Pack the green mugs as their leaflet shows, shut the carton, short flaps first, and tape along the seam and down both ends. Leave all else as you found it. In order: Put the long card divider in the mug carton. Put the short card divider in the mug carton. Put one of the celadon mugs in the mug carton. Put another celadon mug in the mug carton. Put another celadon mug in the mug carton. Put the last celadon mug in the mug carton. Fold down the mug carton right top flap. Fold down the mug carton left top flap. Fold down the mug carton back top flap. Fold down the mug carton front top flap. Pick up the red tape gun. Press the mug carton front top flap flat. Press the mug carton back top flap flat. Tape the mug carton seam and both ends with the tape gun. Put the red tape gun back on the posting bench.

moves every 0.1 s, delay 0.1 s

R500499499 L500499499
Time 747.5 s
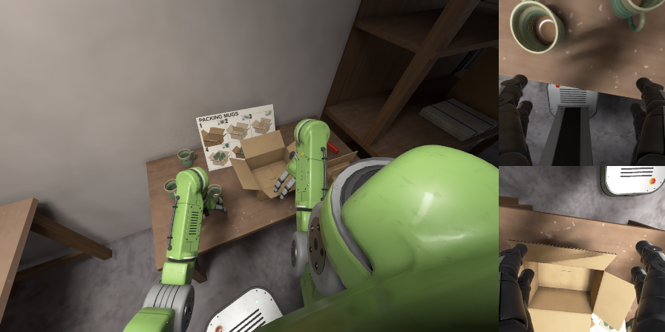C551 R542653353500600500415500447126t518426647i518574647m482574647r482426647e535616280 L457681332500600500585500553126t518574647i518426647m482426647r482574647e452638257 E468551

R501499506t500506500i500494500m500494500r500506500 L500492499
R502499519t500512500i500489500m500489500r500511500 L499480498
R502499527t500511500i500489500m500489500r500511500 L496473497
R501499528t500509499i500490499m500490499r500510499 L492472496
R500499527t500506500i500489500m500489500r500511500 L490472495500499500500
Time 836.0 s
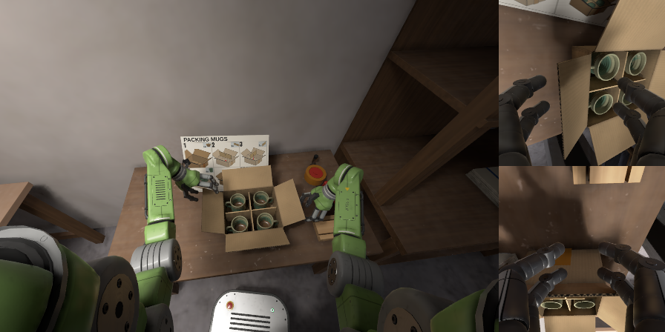C552 R559690339466594495512500401040t518472647i518528646m482528646r482472646e558626268 L454677355544590505589456511086t518551647i518449647m482449647r482551647e444628277 E505552

L506513499
hold
hold
R490492498 L509493499500500501500
R480485497 L520486501500500503500
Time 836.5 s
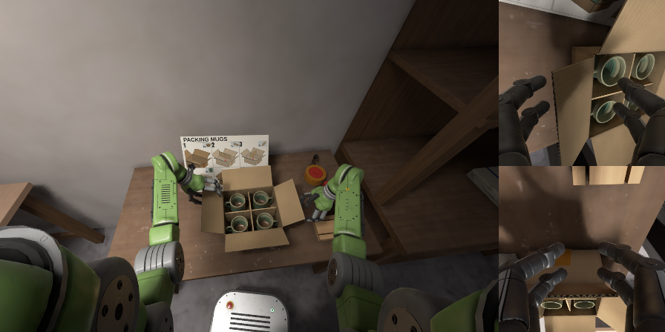C552 R559690339466594496512500401040t518472647i518528646m482528647r482472646e557626268 L456683355544590505589456511086t518551647i518449647m482449647r482551647e445630277 E505552

R475481496500500499500 L526481501500500506500
R473480495 L527481501500500508500
R470482495e495499497 L530484503499500509500e512490506
R468486496e492497494 L532489503499500509500i500501500e508493506
R467491495e495498498 L534493503499500509500e515493510
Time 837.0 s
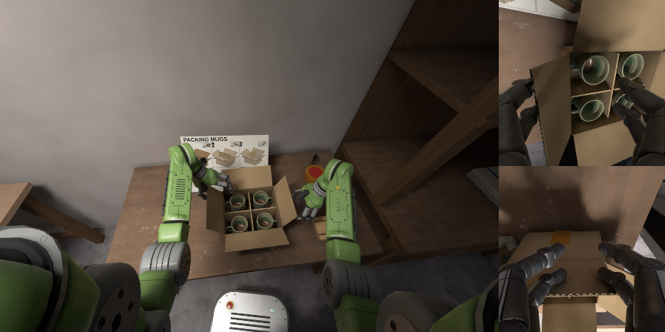C552 R546681338467594496512500401040t518472647i518528646m482528647r482472646e553625264 L469676357533594504594467511087t518551647i518447646m482448646r482551647e450628277 E505552

R466496495e492502494 L534497504499500509500
R466502495e493505494 L534503503499500509500i500503500m500503500
R467508495e493505495 L532508503499500509500
R470514495e494508496 L530513503499500508500i500503500m500503501e510499508
R474520496i500500501r500500501e497505499 L527517503499500507500m500503501e516497511
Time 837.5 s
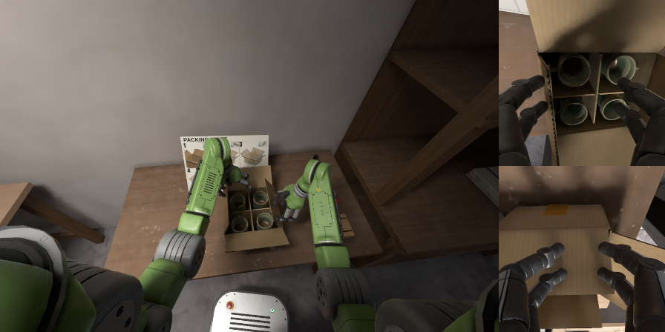C552 R529681336467594496512500401040t518472647i518528646m482528646r482472646e549626261 L486676359516599502598484512087t518551647i518448646m482448646r482551647e458625283 E505552

R479521497 L524521502500500507500i500503501
R485520497 L520524501500500506500
R492513497r500499501 L514523500500500505500i500504501m500504500
R498503497r500499500 L509521500500500503500m500504500
R503490495 L506520500500500502500i500505500m500505500
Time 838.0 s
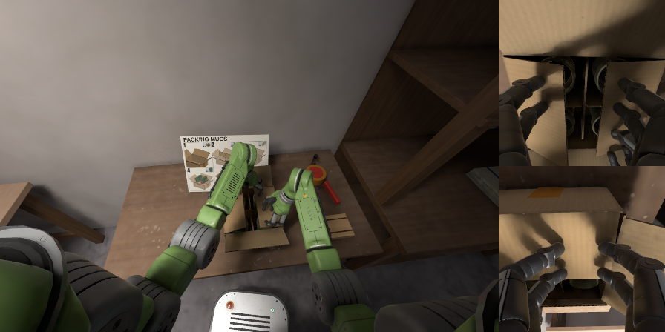C552 R520689335467594495512499401040t518472647i518528647m482528646r482472647e547628261 L497686360503600500599497512087t518551647i518448647m482448647r482551647e466624288 E505552

R508479490i500501500 L504518500500500501500
R512470485 L501512498500500501500
R512469480500503500500
R508476476499516499500 Lr500502500
R504485473497530497500 L499502498
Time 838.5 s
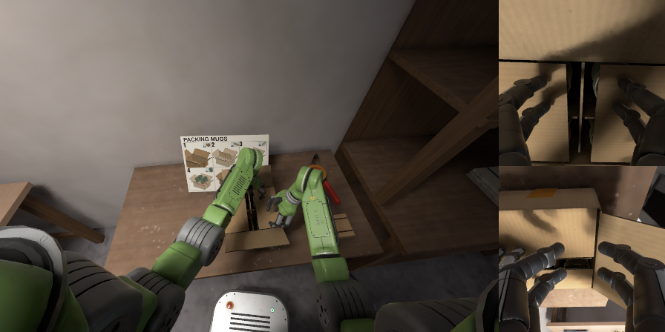C552 R524679329466594497510500401040t518472647i518528647m482528646r482472647e548625254 L499693360500600500599500512085t518551647i518450647m482450646r482549647e468625290 E505552

R500493469496538496500 Lm500501500r500503500
R498497467496541496500 Li500502500
R496500465496542496500 Li500501500r500503500
R495500465497542496500 Lr500503500
R496501465497542496500 Lm500500501r500503500
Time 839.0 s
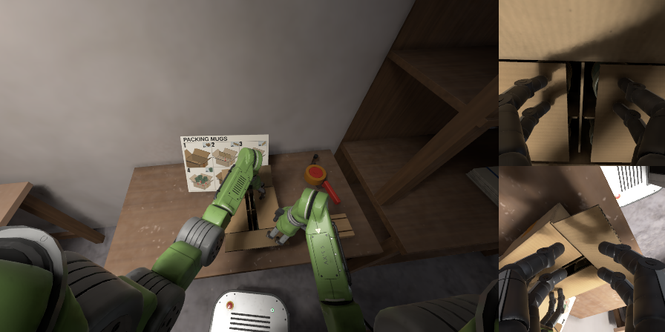C552 R524675313476596512447497416040t518472647i518528647m482528646r482472647e550627231 L499693361500600500599500512084t518551647i518451646m482450646r482550646e468625290 E505552

R496501466496543496500 Li500500501
R495503469496543497500 Lr500503500
R495507474496540497500 Li500498500m500499500r500503500
R496516482497527498500
R497523490499514499500
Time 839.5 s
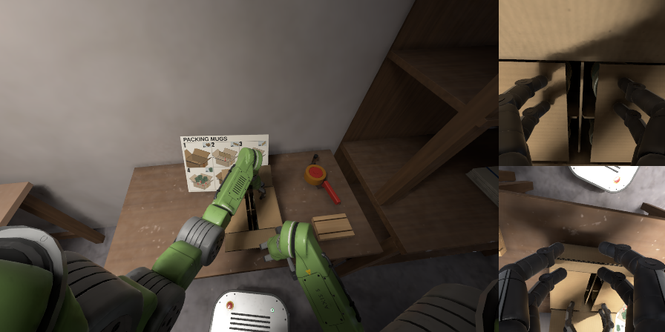C552 R522676297495598518403499476040t518472647i518528647m482528646r482472647e560628219 L499693361500600500599500512084t518551647i518450647m482450647r482551646e468625290 E505552

R498527497
R499524501
R500515501 Li500499499m500499500
Re498513502
Re499513502 Li500499500
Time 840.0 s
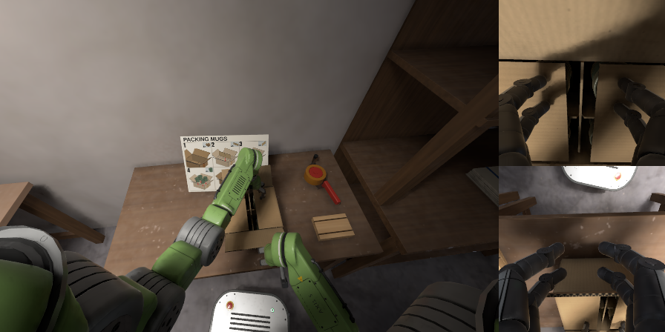C552 R521688296498599517401500488040t518472647i518528647m482528646r482472647e562631219 L499693361500600500599500512086t518551647i518449647m482450647r482551646e468625290 E505552

R499499500500500500500 Lr500503501
Li500500501m500498500
Li500501500
Lr500502500
R499498501
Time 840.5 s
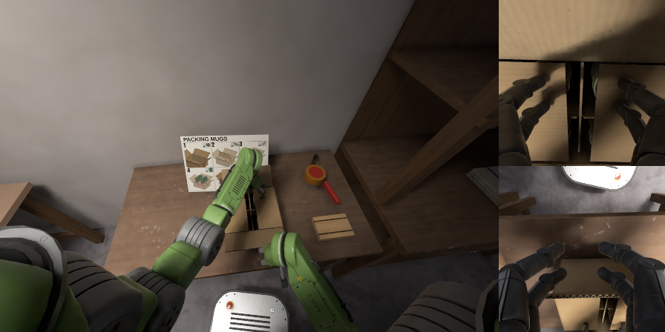C552 R521688296498599517401500488040t518472647i518528647m482528646r482472647e562633219 L499693361500600500599500512086t518551647i518449647m482450647r482552647e468625290 E505552

R499493508501500500500
R498487517502500500500
R497483522503500500500 Lm500498500
R496481525504500500500 Lr500501499
R496483528505500501500 Lm500498500
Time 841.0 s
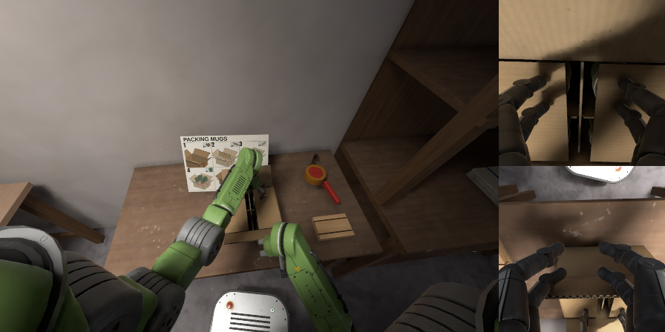C552 R520682303498598520401500488040t518472647i518528647m482528646r482472647e559634223 L499693361500600500599500512085t518551647i518449646m482449647r482552647e468625290 E505552

R495486529506500501500
R495491530507500501500
R495495531507500500500r500501499 Lm500498500r500500501
R496500532507500500500
R496505531507500501500m500501500
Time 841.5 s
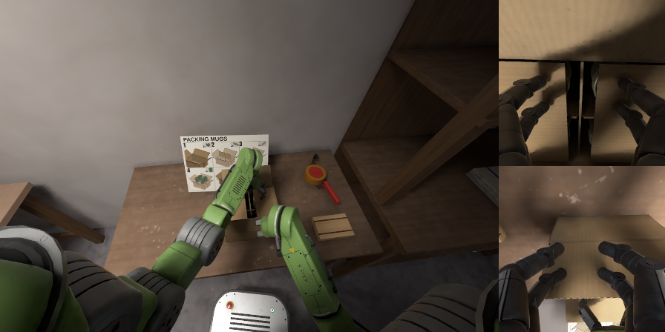C552 R518677320497595531401500488040t518472647i518528647m482528646r482472646e553636232 L499693361500600500599500512085t518551647i518449646m482449647r482552646e468625290 E505552

R496511529506500501500 Lr500499500
R496516527506500501500m500501501r500499501
R497519524507500501500
R497520519507500501500 L498500499m500498500
R498519514506500501500 L498491499
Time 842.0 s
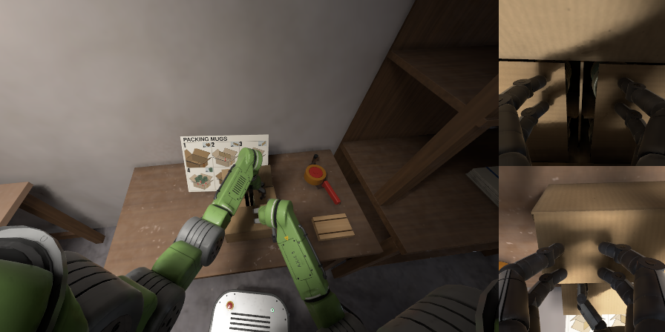C552 R517685334495591541401500488040t518472647i518528647m482528647r482472647e550639239 L499693361500600500599500512085t518551647i518449646m482449647r482552646e468625290 E505552

R498516511505500501500 L497479500500498500500
R499510507504500500500 L494468504501487500500m500501500
R499505502 L489465509500475500500
Ri500501501 L484467512500467500500
Rm500499499 L482470515499463500500
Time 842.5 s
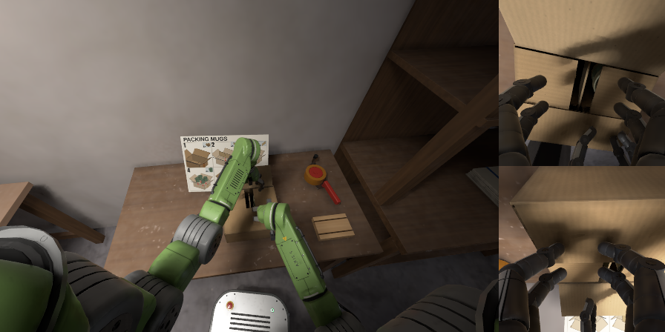C552 R516689339495588546401500488039t519472646i518527646m482529647r482472647e550641239 L496680363500600501593500536085t518551647i518449646m482448647r482551647e467623291 E505552

L481478517496462500500
Ri500502501 L480485518493462499500
L478491519491462499500
L476494520490462498500
Ri500503501 L476496521490463498500
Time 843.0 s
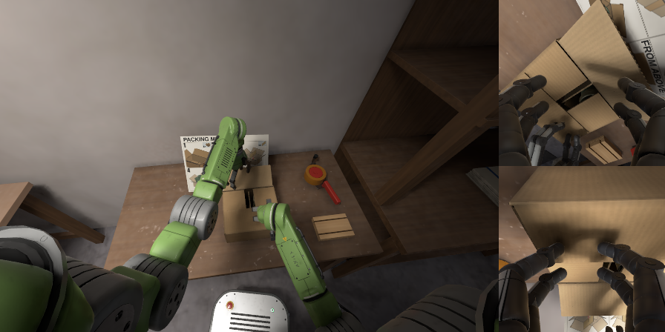C552 R516690339494588547401500488039t518472646i518527646m482528646r482472647e550641239 L485671372504600491548506587085t518551647i518449646m482448647r482551647e464616302 E505552

Rt500499501 L476499520491464498500
L479503516492467499500
Ri500503502 L484510511494473499500
L493518504497484499500
Ri500504502 L499525498499494500500
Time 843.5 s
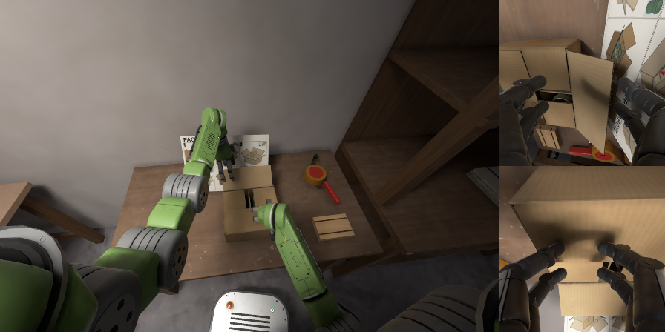C552 R516689338495588547401500488039t518472647i518527647m482528646r482472647e550641239 L475673381515597481493520598085t518551647i518449646m482449647r482551647e458610315 E505552

R501502498i500504501 L503526496
Rt500500499i500505501 L504521494501500500500
L503506488502500499500
L503490480503500499500
L503481474503500498500
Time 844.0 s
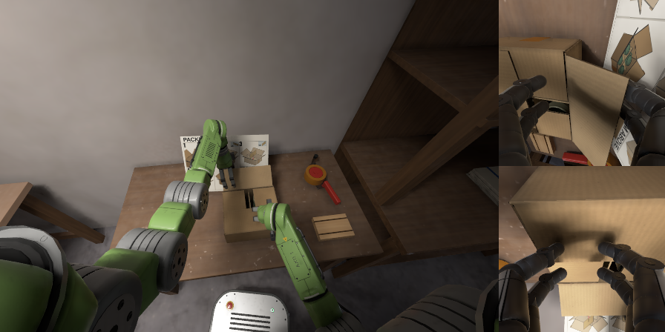C552 R516689338494588546401500488040t518472646i518528647m482528646r482472647e550641238 L476682377516597482491520598086t518551646i518449646m482449647r482551647e457615313 E505552

L503480470504500497500
L503483468504499497500
L504487466504499497500
L504492465504499496500
Ri500505501 L503497465504500496500t500498500
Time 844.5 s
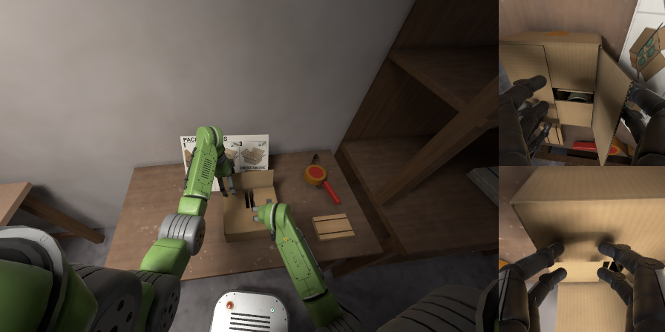C552 R516689339494588547401500488040t518472646i518528647m482528646r482472647e550641238 L478673362521597491490511599087t518552646i518449646m482449647r482553646e456625294 E505552

L503505466504500496500
L503513468504499496500r500497500
L503521473503499496500t501496501r500498500
L502527478503499496500
L502528485503499496500
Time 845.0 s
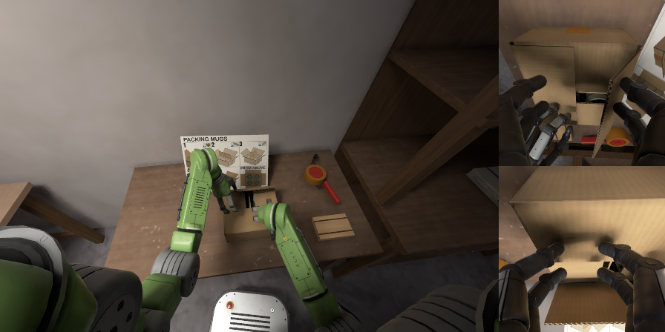C552 R516689339494588547401500488040t518472646i518528647m482528646r482472647e550641239 L480679347528596500490503599087t519552646i518449646m482449647r482551646e453635274 E505552

L501528490502499496500t500496500r500501500
L500526495501499496500t500497500
L499522499501499497500
L499515500
Lt500502500
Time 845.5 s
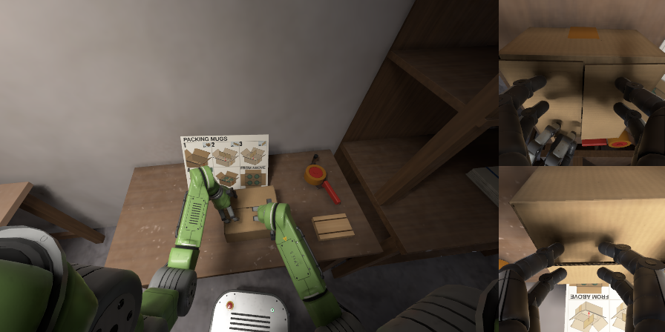C552 R516690339494588547401500488041t518472646i518528647m482528646r482472647e550641239 L481690344533594505488499599082t519547647i518449646m482449647r482551646e452640265 E505552

Lt500504501
Lt500504500i500500501
R500500497t500497500i500507500m500504500r500497499 L500503500t500505500
R504491495t500491500i500514500m500509500r500491499 L500493500t500505500
R509479492t500490500i500517500m500511500r500490500 L499481500t500505500
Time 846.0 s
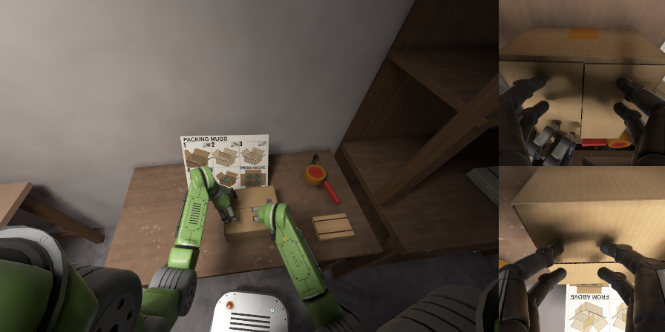C552 R516689339494588547401500488046t518470646i518532647m482529646r482470646e550641239 L481690344533594504488500599083t518549647i518450646m482449647r482551646e452640265 E505552

R516468491i500510499 L499472500t500504500
R522463494i500500499 L497468500
R530465503i500496500 L490467500502499500500
R539470513 L480467502504498500500t500498500
R546478524i500498500 L467470503507498501500t500497500
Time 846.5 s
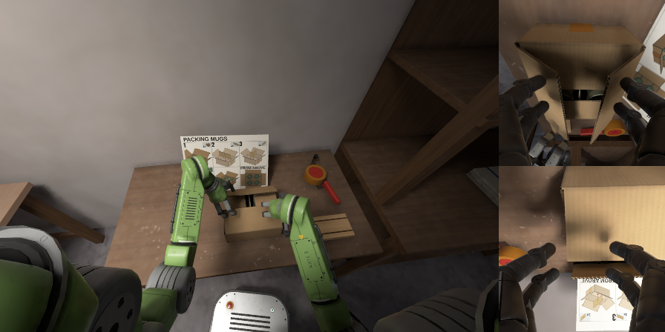C552 R528673338494588547401500488064t518461646i518541646m482539646r482462647e550638236 L477675344533594507487497599089t518554647i518449647m482449647r482551646e452637266 E505552

R549484532 L457472505510497502500
R551486535i500499500 L452474505511496502500
R553486535 L450473504511496502500
R552487532498500499500 L452474504511496502500
R551487530496499498500 L455475504510496502500
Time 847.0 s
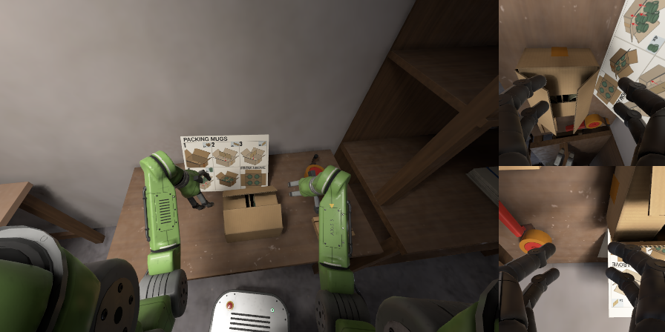C552 R555665354494589546401500487062t518461646i518539646m482539646r482462647e550636251 L454660347530592526481479596087t518551647i518449647m482449647r482551646e449635262 E505552

R549488528491497497500 L463480502508497501500
R548489527485495496500 L473485502506498501500
R547489526483494495500 L485492501503498501500
R546489525483494495500 L495497500501499501500
R545490523483495496500
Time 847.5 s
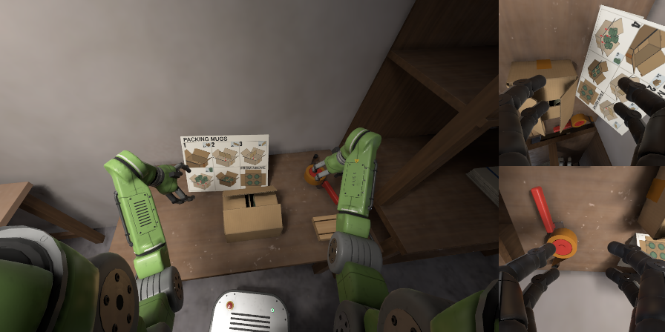C552 R580660369496597525402501479062t518461646i518539646m482539646r482462647e560624280 L440652349528588538477468592087t518551647i518449647m482449647r482551646e446634262 E505552

R544490521484495496500
R536491516487495496500
R526493511490496497500
R513496505
R504498501
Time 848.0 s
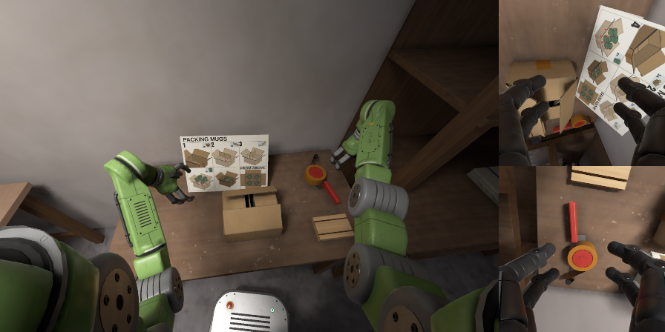C552 R599656377499600499404499471062t518461646i518539646m482539646r482462647e572601304 L439652348527589538477468592087t518551647i518449647m482449647r482551646e446634261 E505552

hold
hold
R499500499500500499500
hold
L500500500
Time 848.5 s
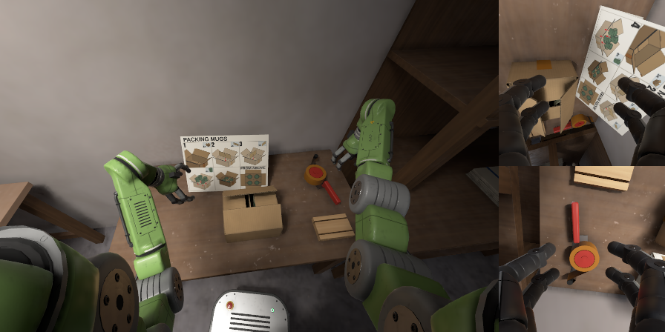C552 R599656378500600500404500471062t518461646i518539646m482539646r482462647e572600305 L440652348527589538477468592087t518551647i518449647m482449647r482551646e446634261 E505552

L500500500
hold
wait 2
R500502498 L500503499
R500507498e501507501 L500508499e500506499
R499514499e500513501 L500514499e500513500
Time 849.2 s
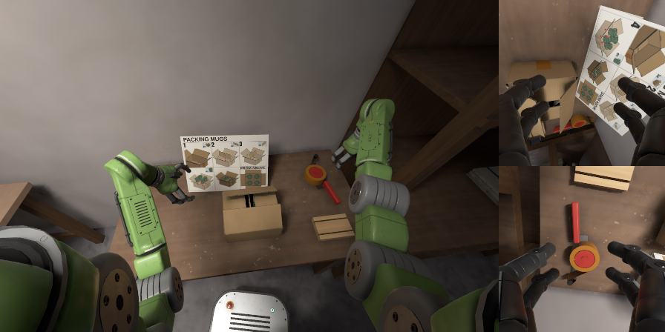C552 R599656378501600500404500471062t518461646i518539646m482539646r482462647e572600305 L440652348527589538477468592087t518551647i518449647m482449647r482551646e446634261 E505552

R499520499e500518501 L500519499e500518500
R500522499e500520501 L500523499e500520499
R500522499e501521501 L499523499e500521499
R500520499e501520501 L499520499e500521501
R499519498e500520501 L499519499e500521501
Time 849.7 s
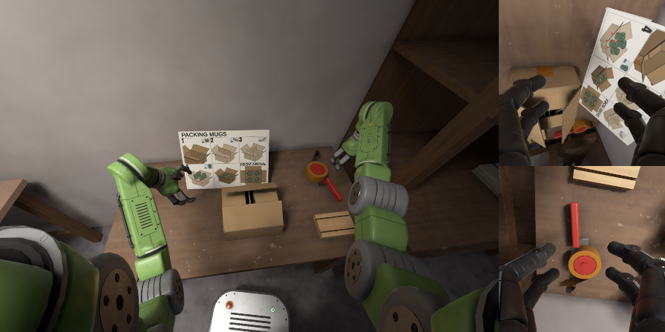C552 R599658377500600499404500471062t518461646i518539646m482539646r482462647e572601305 L440654348527589537477468592087t518551647i518449647m482449647r482551646e446634260 E505552

R499519498e500520501 L500520499e500521501
R499520499e500520501 L500520499e500521501
R500519499e501519502 L500519499e500521501
R500519499e501519501 L500520499e500520501
R500518499e501519501 L500519499e500520501
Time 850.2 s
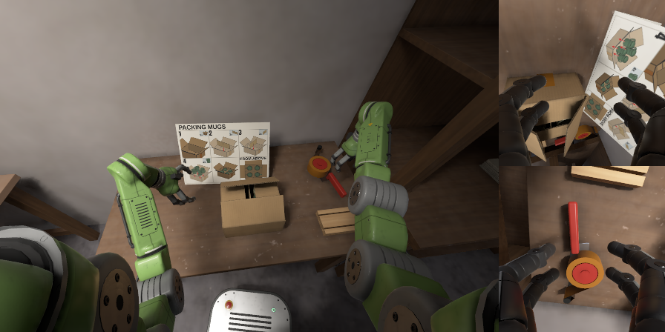C552 R599658377500600500404500471062t518461646i518539646m482539646r482462647e572601305 L440654348527589538477468592087t518551647i518449647m482449647r482551646e446634261 E505552

R499519498e500520501 L499519499e500520501
R499519498e500519501 L499519499e500520501
R499518499e500518501 L500519499e500520501
R500518499e501519502 L500519499e500520501
R500519499e501520501 L500519499e500520501
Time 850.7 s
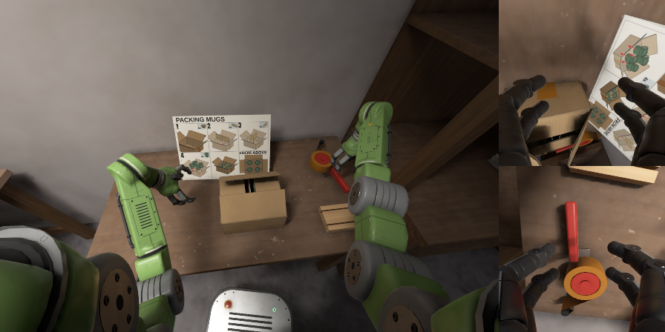C552 R599658377501600500404500471062t518461646i518539646m482539646r482462647e572601305 L440654348527589538477468592087t518551647i518449647m482449647r482551646e446634261 E505552

R500519499e501519501 L499519499e500520501
R500518499e500518501 L500518499e500520501
R499516499e500518501 L500517499e499519502
R499512498e500516501 L500512499e499517503
R500506499e501509501 L499506499e499510503
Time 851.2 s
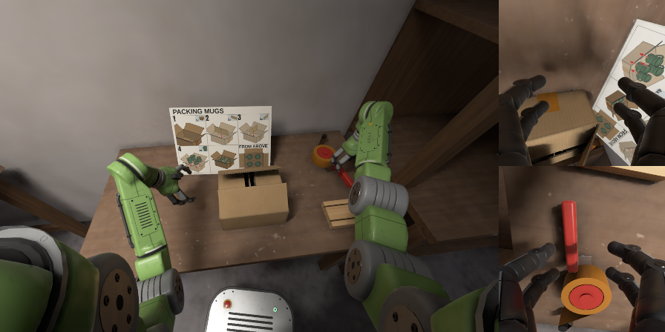C552 R599658378500600500404500471062t518461646i518539646m482539646r482462647e572601305 L440654348527589538477468592087t518551647i518449647m482449647r482551646e446634261 E505552

R500501499
hold
hold
hold
R500502500m500499500r500501500
R504510508t500505500i500495500m500495500r500505500
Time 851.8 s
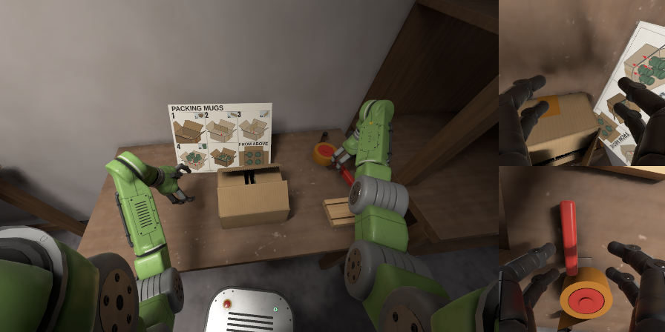C552 R599657378500600500404500471062t518461646i518539646m482539646r482462647e572600305 L440653348527589538477468592087t518551647i518449647m482449647r482551646e446634261 E505552

R508519516
R508524516t500505500i500495500m500495500r500505500
R505526511501501501500t500505500i500495500m500495500r500505500
R502525505t500505500i500495500m500495500r500505500 L500500499
R501522501502500500500t500505500i500495500m500495500r500505500
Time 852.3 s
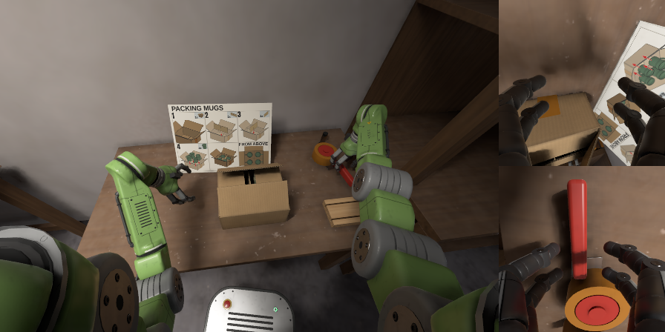C552 R602667384500600499404499471051t518467646i518534647m482533646r482467647e575596312 L440653348527589538477468592087t518551647i518449647m482449647r482551646e446634261 E505552

R500514498t500505500i500495500m500495500r500505500
Rt500505500i500495500m500495500r500506500
Rt500505500i500495500m500495500r500506500
Rt500504500i500495500m500496500r500505500
Rt500504500i500495500m500496500r500506500
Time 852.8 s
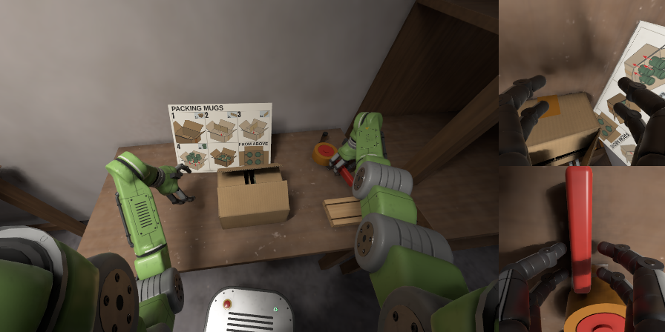C552 R602673384499600500404500471035t518475646i518526647m482526646r482475647e576597313 L440653348527589538477468592087t518551647i518449647m482449647r482551646e446634261 E505552

Rt500504500i500495500m500496500r500506500
Rt500504500i500495500m500496500r500506500
Rt500504500i500495500m500496500r500506500
Rt500504500i500495500m500496500r500501499
Rt500504500i500495500m500496500r500500499
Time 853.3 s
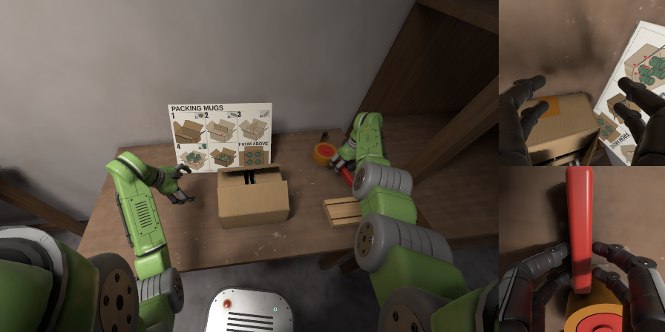C552 R602673384500600500404500471022t518482646i518519647m482520646r482482647e576597313 L440653348527589538477468592087t518551647i518449647m482449647r482551646e446634261 E505552

Rt500499500i500500499m500496500
Rt500505498i500491497m500493498r500509497
Rt500518492i500474488m500476489r500527488
Rt500529485i500461477m500463478r500540477
Rt500531482i500458472m500459473r500543472
Rr500542473
Rt500529483
R499497498i500458473
hold
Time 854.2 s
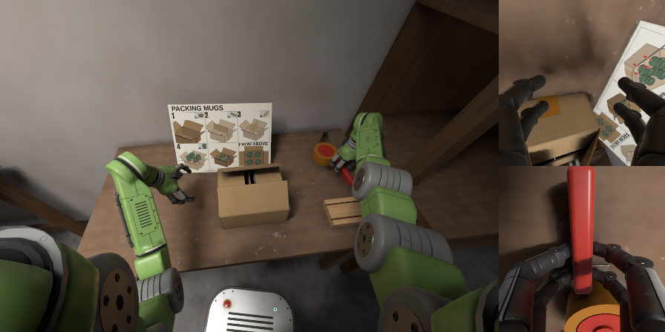C552 R602673384499600500404500471015t519485645i518516646m482516646r482485646e576597313 L440653348527589538477468592087t518551647i518449647m482449647r482551646e446634261 E505552

hold
hold
R500495500503500499500
R501491500506500499500
R500483498510500499500
R500475496513500498500
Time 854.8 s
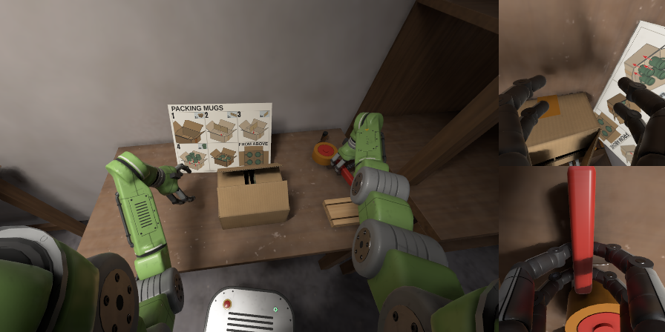C552 R602672384501600504404502471015t519486645i518517646m482516646r482485646e575601310 L440653348527589537477468592087t518551647i518449647m482449647r482551646e446634261 E505552

R500475495515499491500
R501476498516499483500
R503481506515500477500
R507484515515500473500
R509483519516500471500
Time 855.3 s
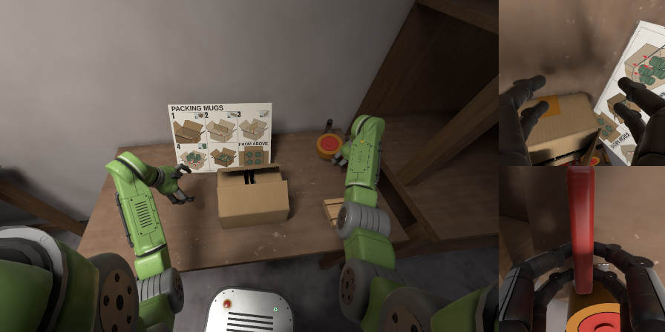C552 R604661386523593528408530474015t518486645i518517646m482517646r482486646e566617296 L440653348527589538477468592087t518551647i518449647m482449647r482551646e446634261 E505552

R510477520518499471500
R510469519520497473500
R510464517521496473500t500528484m500458472r500539474
R509458514522494474500
R508454511522492475500
